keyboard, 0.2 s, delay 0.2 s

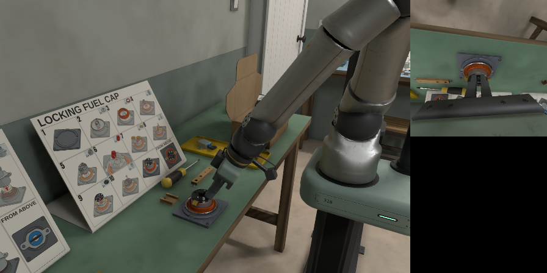R 20 464 695, -46 87 14, -28 0 -96, 8. Base. Camera 1327, 0 40 91, 100 -1 0

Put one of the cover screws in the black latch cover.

> a1 f2 s1 x1
